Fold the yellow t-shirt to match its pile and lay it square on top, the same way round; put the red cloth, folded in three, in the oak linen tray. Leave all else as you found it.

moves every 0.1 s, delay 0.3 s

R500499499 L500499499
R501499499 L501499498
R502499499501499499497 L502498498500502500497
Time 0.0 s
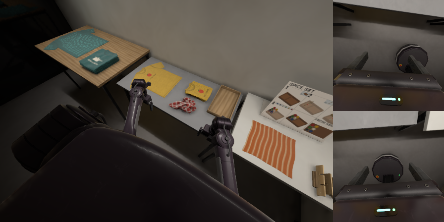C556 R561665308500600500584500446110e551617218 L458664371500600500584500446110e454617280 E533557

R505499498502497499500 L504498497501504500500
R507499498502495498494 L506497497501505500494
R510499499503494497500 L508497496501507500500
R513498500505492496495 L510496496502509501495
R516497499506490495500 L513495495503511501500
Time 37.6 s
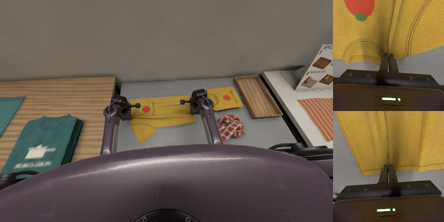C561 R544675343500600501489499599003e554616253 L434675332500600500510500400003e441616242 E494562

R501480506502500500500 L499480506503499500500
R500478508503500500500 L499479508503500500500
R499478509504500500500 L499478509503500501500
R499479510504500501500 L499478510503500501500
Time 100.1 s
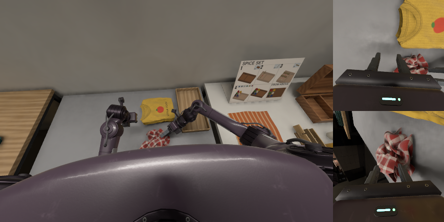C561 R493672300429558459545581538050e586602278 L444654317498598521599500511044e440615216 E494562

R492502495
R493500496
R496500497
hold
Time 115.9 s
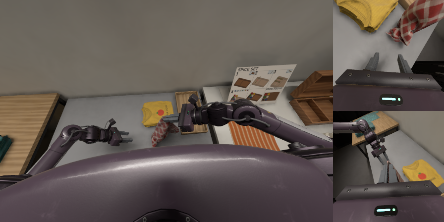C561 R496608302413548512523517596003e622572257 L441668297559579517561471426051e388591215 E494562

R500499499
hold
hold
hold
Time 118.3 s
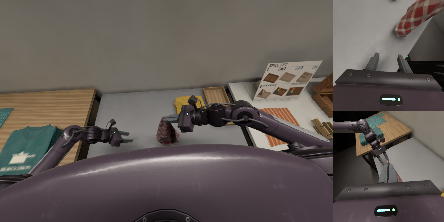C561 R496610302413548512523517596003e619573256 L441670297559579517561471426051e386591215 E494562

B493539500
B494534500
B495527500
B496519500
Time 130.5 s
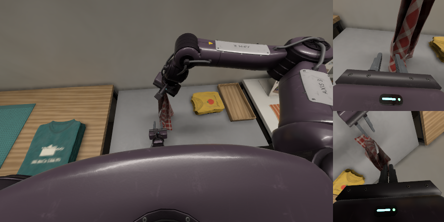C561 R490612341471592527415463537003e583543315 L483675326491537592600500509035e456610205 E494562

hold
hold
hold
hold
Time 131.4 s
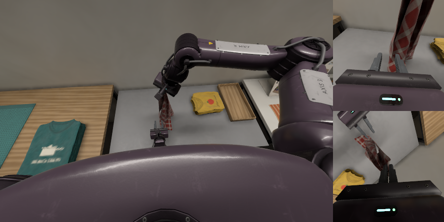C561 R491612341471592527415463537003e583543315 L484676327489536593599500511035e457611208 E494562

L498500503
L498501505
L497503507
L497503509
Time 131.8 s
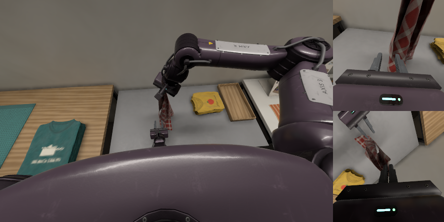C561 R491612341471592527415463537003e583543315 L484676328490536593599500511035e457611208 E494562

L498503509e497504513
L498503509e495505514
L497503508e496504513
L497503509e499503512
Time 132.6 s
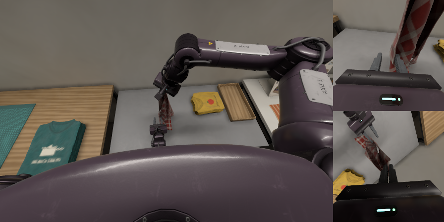C561 R491612341471592527415463537003e583543315 L482679336490536593599500511035e455614216 E494562

hold
hold
L500499499500500500465
hold
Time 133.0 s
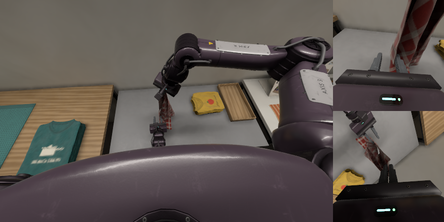C561 R491612341471592527415463537003e583543314 L481680338490536593599500511035e456614218 E494562

hold
L499500499
hold
hold
hold
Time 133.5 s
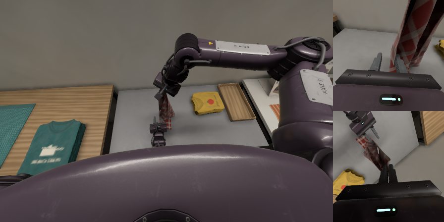C561 R491612341471592527415463537003e583543314 L482680338489536593599500511029e456614218 E494562

hold
hold
hold
hold
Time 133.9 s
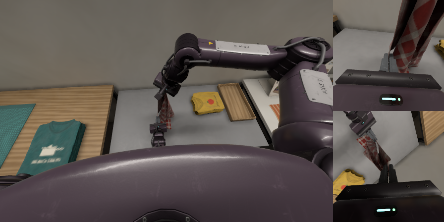C561 R491612341471592527415463537003e583543314 L481680338489536593599500511002e456614218 E494562

hold
hold
hold
hold
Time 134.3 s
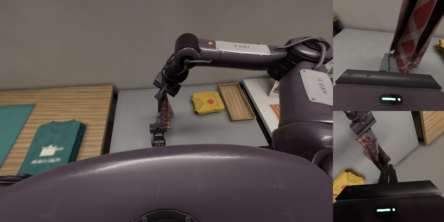C561 R491612341471592527415463537003e583543314 L481680338489536593599500511002e456614218 E494562

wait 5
R500498500 L499498499
L497496500500501501500
R502497501500501501500 L495494501500502502500
R503495502500502502500 L494493502499503503500
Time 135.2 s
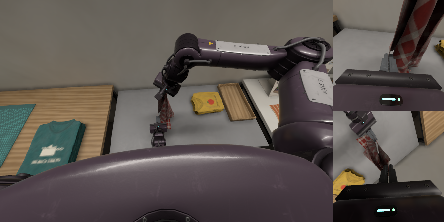C561 R491612341471592527415463537003e583543314 L481680338489536593599500511002e456614218 E494562

R504494504499503503500 L492490503499504505500
R505493505499503503500 L490487504499505506500
R505491507500503504500 L487484505498507506500
R506490508500504505500 L486481506498508507500
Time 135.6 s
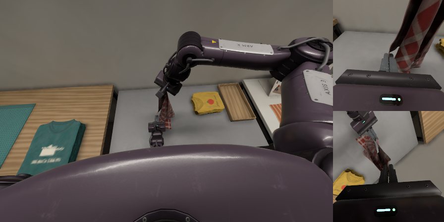C561 R492611342470591527417461539003e585542314 L479677339491537593600504508002e453614217 E494562

R507491508499505505500 L485479507498508508500
R507490509499505505500 L485477508498508509500
R507490510499505506500 L485476508498509509500
R507491510499505506500 L485477508498509509500
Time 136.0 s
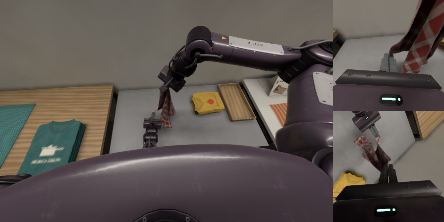C561 R495607346466590528422456544003e590543311 L474670341497539592599515497002e444615216 E494562

R506491509499505506500 L485477508498508509500
R506491509499505506500 L485476508498508509500
R506492509499505505500 L485475508498509509500
R506492509499504505500 L486475508498509509500
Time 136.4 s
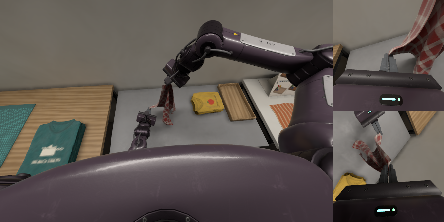C561 R498604350461587529429451550003e595543308 L468661345503542591595527485002e432614216 E494562

R505492509499505506500 L486475508498509509500
R505492509499505506500 L487475508498509509500
R505493509499505506500 L488474509497508509500
R504493509500505506500 L488474508497508509500
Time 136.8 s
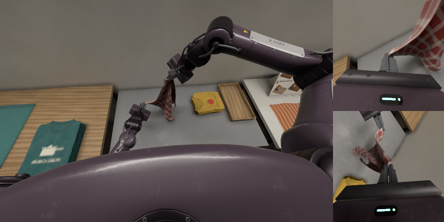C561 R501600356455584531438446557003e599544305 L461649349509547588586540470002e422612218 E494562

R504493509500505505500 L487474508498509509500
R504493509499505505500 L488474508498509508500
R503493509499505506500 L489474508497509508500
R504494509499505506500 L489474509497509509500
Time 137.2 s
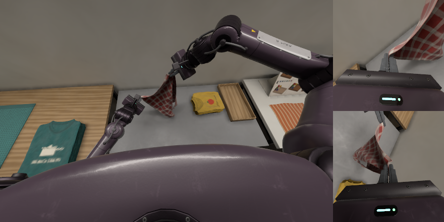C561 R503597360450580533448441562003e603545302 L455638353513552584575550457002e412610223 E494562

R504494509499505506500 L490473509498509509500
R503494508499505506500 L490473508498509509500
R502495508499505506500 L490473508497509509500
R503495509499505505500 L490472508497509509500
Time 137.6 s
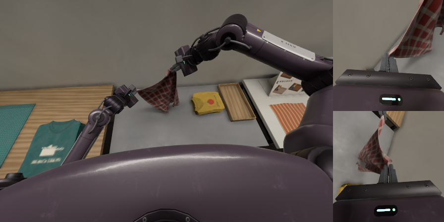C561 R505594365446576536458439567003e605546300 L450626357517557580561558446002e406607230 E494562

R502495509500505505500 L491473508497508509500
R501495508500505506500 L491473508497509509500
R501495508499505506500 L492472508497509509500
R501496508499505506500 L493471507497509509500e491477541
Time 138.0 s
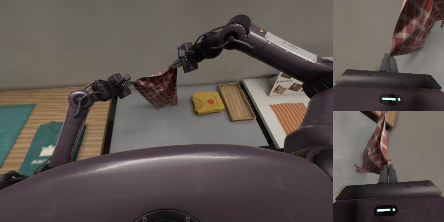C561 R506592369442572539469437571003e606547299 L445614361519563576545563437002e403605242 E494562

R500496508499504505500 L493473507497508509500e482468537
R500496507499504505500 L493475506498508508500e480464531
R499497505500504505500 L494477505498507507500e483466525
R500498504500503503500 L495480504498506506500e489471521
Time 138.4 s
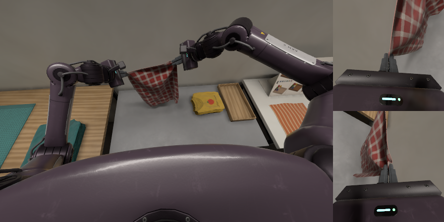C561 R506591373439567542480436574003e607549298 L442602365520568570527565429002e401598259 E494562

R500497503499503503500 L496484503499505505500e495478517
R500498502 L498488502499504503500e498485513
R500499501500501501500 L499492501499502502500e499489509
R500498501500501501500 L499495500500501502500e499492506
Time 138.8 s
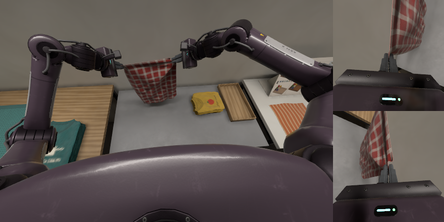C561 R506590376437564545488435575003e607550297 L440593368519572566513565425002e393583270 E494562

Le500496503
L500498499
R500499498
L500499498
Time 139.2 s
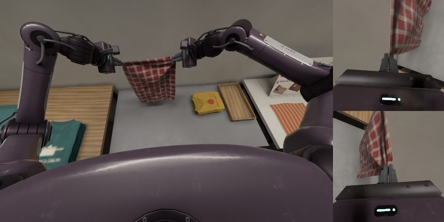C561 R505589378437563545491436576003e607550297 L439590369518574565509565424002e391578273 E494562

hold
hold
hold
hold
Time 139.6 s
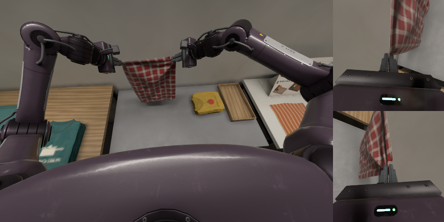C561 R505590377437563545491436576003e607550298 L439590369519574565509565424002e391578273 E494562

hold
hold
hold
hold
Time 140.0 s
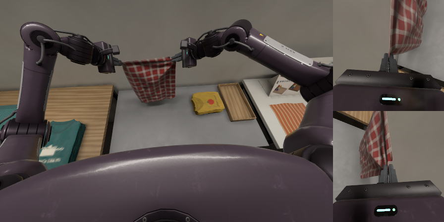C561 R505590377437563545491436576003e607550298 L439590369519574565509565424002e391578273 E494562

hold
hold
hold
hold
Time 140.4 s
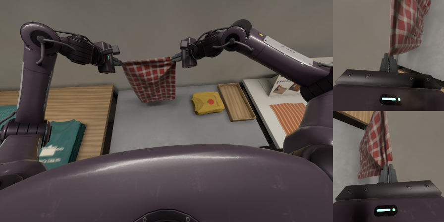C561 R505590377437563545491436576003e607550298 L439590369519574565509565424002e391578273 E494562

hold
hold
hold
hold
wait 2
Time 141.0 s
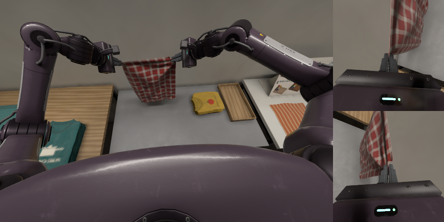C561 R505590377437563545491436576003e607550298 L439590369519574565509565424002e391578273 E494562

R500501499 L500501499
R500503499 L500503500e497496500
R500506500 L500506500499500500500e495494499
R500509500 L499508501e497496499
R501514500499500500500 L500512501499501500500e495496497
R501517500 L500516500e494496496
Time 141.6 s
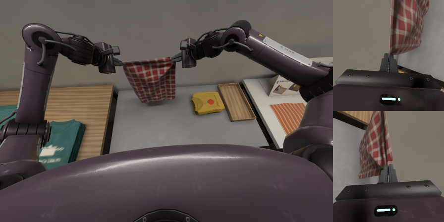C561 R505590378437563545491436576003e607550298 L439590370519574565509565424002e391577273 E494562

R500519500499501500500e496504503 L499519500499500500500e497500496
R500522499 L500522499498500500500
R501522498498500500500 L500523497498500500500
R502524495 L500524494498500500500
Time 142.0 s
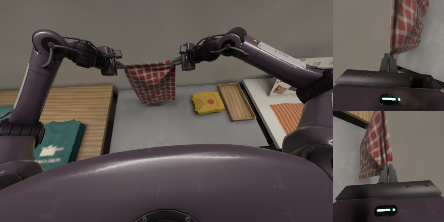C561 R505596378437563545491437577003e606552298 L439596371519575564509563423002e388575271 E494562

R502523491498500500500 L501523490498500500500
R502522486497500500500 L502522486497500499500
R502520483497500499500 L502520483497501499500
R502518481498500499500 L501517481497501500500
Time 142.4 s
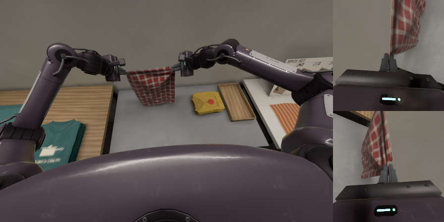C561 R505607378437565543491439579003e606555298 L439607370519577561509561421002e388578268 E494562

R502515480498501500500 L501514479497500500500
R502512478497501500500 L502512478497500500500
R503510476496500499500 L503511476497500500500
R503510475496500499500 L503509475496500500500
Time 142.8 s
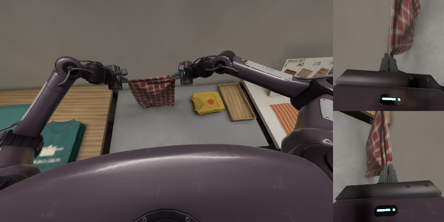C561 R506616371438567540490442581003e607558295 L440616364520579558509557418002e386580263 E494562

R504510474497500500500 L502509474496500499500
R503509474497500500500e506498493 L502509474496500499500
R503510475497500500500 L502510475497500500500
R502510477497500500500 L502511476498500500500
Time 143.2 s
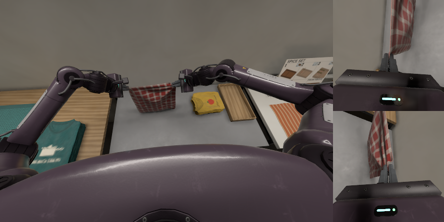C561 R507622362438569537491447584003e610559292 L441621354520582554509553416002e384581257 E494562

R503513477 L502512477498500500500
R502513477498500499500 L502512477497500500500
R503514477497500499500 L502513477497500500500
R503514478 L502514478498501499500
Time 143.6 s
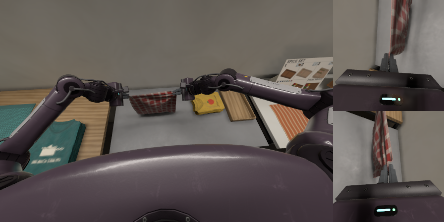C561 R508627351438571534491451587003e613559288 L442626343520584550510549414002e381580251 E494562

R502514479498500500500 L502515479498501499500e499503486
R502514479497500500500 L502515478497500500500e501505487
R503515480497500500500 L502515479497500500500e499501489
R503516479497500500500 L502516480497500500500
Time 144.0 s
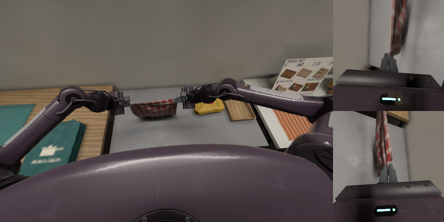C561 R510633341439573531490454588003e616560284 L443633334521586547510546412002e378579245 E494562

R502517480497500500500 L502517480497500500500
R502517480497500499500 L502517480497500500500
R502518481497500499500 L501518480497500499500
R502518482497500500500 L501518481497500499500
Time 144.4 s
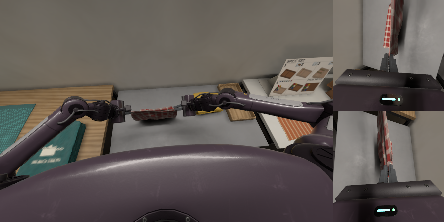C561 R511640333439574528490458590003e617562282 L444640325521588543510542410002e378579239 E494562

R502519482497500500500 L502518482496500500500
R502519482497500499500 L502519483496500500500
R502520484496500499500 L501520484496500500500
R502520484496500500500 L501520484496500499500
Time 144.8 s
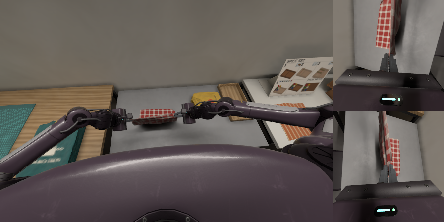C561 R511648325439576524490462592003e617564280 L445648317522589539510538408002e377578234 E494562

R502520485496500500500e496505503 L502520484496500499500
R502521485496500499500 L502521484496500500500
R502521486496500499500 L501521486496500500500
R502521486495500500500 L501521487496500500500
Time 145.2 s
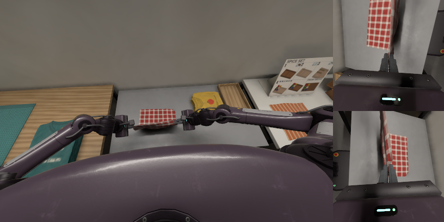C561 R512658317440577520490468594003e616568279 L446657310522592533510532406002e378580232 E494562

R502518489496500500500 L501518488496500499500
R502516491497500499500 L501515490496500499500
R501513492498500499500 L500513492497500500500
R501510493498500500500 L500510494
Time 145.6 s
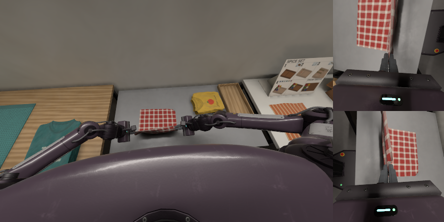C561 R513666312440579515489473596003e614571280 L446666304523593528510526404002e379582231 E494562

R501506496 L500506495499500500500
R501504498 L500503497
L500501498
R500500499499500499500 L500500499
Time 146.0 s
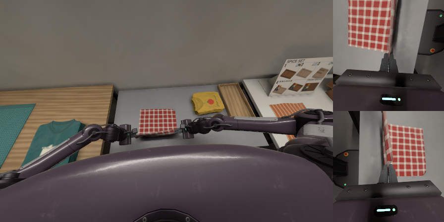C561 R513674308441580511489478597003e613574280 L447673300523594523511522403002e381584230 E494562

hold
hold
hold
hold
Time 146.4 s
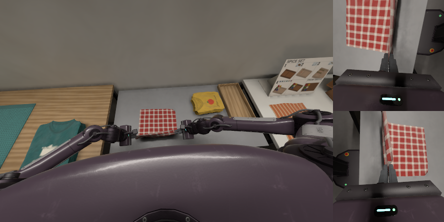C561 R513675308441580511489479597003e612574281 L447674300524594523511521403002e381585230 E494562

R501501499 L500501500499500500500
R501503499 L500503501
R501506499499501500500 L500505502498501500500
R501509499497501500500 L499508504497501500500
R501512498496501500500 L500511507497501500500
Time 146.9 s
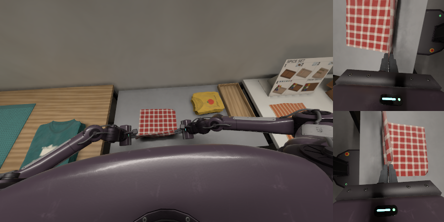C561 R513675308441580510489479597003e612574281 L447674300524595522511520403002e381585230 E494562

R501515499496502499500 L500513508496502500500
R501516501496502499500 L499514510495502500500
R501515503495502500500 L498515512495501500500
R501514507495502500500 L499515513495501499500
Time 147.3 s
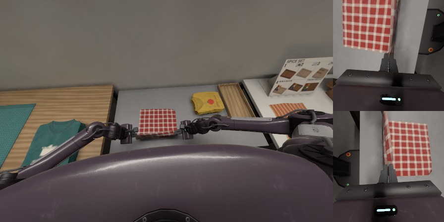C561 R513679308441580508490483598003e610576281 L447678303524595519509517402002e384588233 E494562

R500514510495501499500 L499514514495502499500
R500513514495501499500 L498514514495502500500
R500513515494502500500 L499514514495501500500
R500513514494502500500 L499513514494501500500
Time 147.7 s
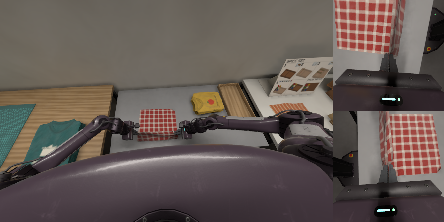C561 R514686310442581504493490599003e606580283 L446685308525596511507509401002e389594240 E494562

R500513513495501499500 L499513514494501500500
R500513512495501499500 L499514514495501500500
R500513511495501499500 L499515513495501501500
R500513512495501499500 L499515513494501501500
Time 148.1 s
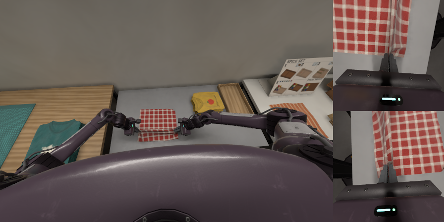C561 R513693316442581498496499600003e600584287 L446692315526597502505501400002e396598250 E494562

R500512512495500500500 L499514513494501500500
R501512511495500500500 L500513511495500500500
R501511509495500499500 L499512510496500500500
R500509506496500499500 L499510508496500500500
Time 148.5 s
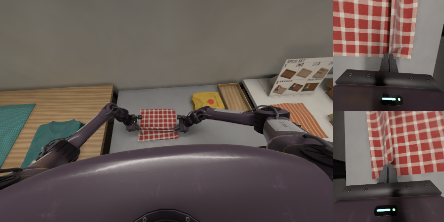C561 R513699322443582492497507600003e592588291 L445699321526596493503492400002e405600262 E494562

R500507505497500500500 L499507505497500501500
R501504503498500500500 L500504503498500501500
R501501501
L500499499
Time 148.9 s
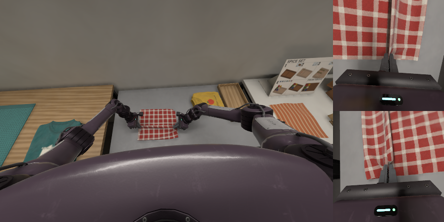C561 R513704326443581486497515599003e582590294 L445705326527595486503484401002e416598274 E494562

L499500498
R500499499
hold
R500500499500500500513 L500498498500500500514
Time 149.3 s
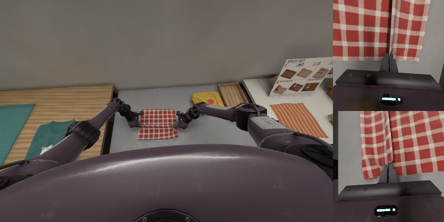C561 R513705327443581484497517599003e579591295 L445706327526595484503482402002e420597278 E494562

hold
hold
hold
hold
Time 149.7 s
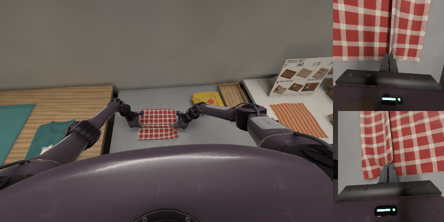C561 R513706328443581485497517599003e579591295 L445706327526595484503482402002e420597278 E494562

hold
R500498500500500500512 L501498499500500500512
R500497502 L500497502
R499496504500500500506 L500496504500500500506
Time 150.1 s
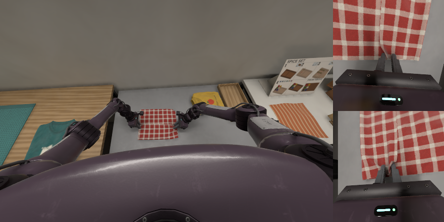C561 R513706327443581484497517599016e579591295 L445706327526595484503482402016e420597278 E494562

R499494505 L500493504
R499493504 L499492503
R500495501
L500497498
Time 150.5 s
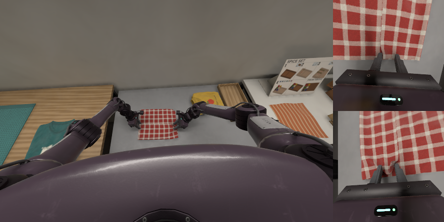C561 R513705329443581484497517598034e579591296 L445706329526595484503482402034e421596280 E494562

hold
hold
hold
hold
